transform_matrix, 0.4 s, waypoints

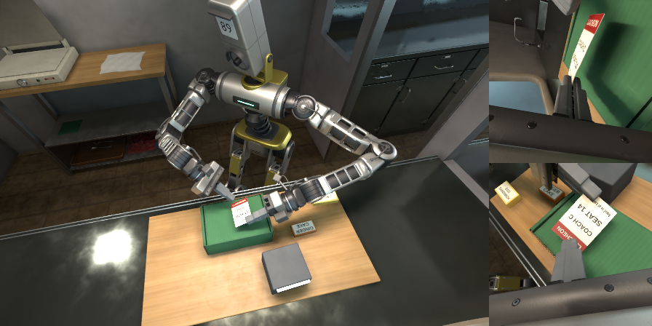R 456 123 1066, -7 76 -65, 100 9 0, 0. L 493 216 1056, 64 -67 -38, -26 27 -93, 0. Base. Camera 767 376 1731, -54 -33 -78, -48 88 -4
right matrix: -0.053 0.996 -0.066 0.456 0.645 0.085 0.760 0.123 0.763 -0.002 -0.647 1.066; gripper: 0.000
left matrix: -0.722 -0.263 0.639 0.493 -0.691 0.272 -0.669 0.216 0.002 -0.925 -0.379 1.056; gripper: 0.000
base: 0.000 0.000 0.000

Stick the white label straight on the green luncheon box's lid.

right matrix: -0.053 0.996 -0.066 0.455 0.645 0.085 0.760 0.129 0.763 -0.002 -0.647 1.055
left matrix: -0.723 -0.263 0.638 0.493 -0.690 0.273 -0.670 0.216 0.002 -0.925 -0.379 1.032
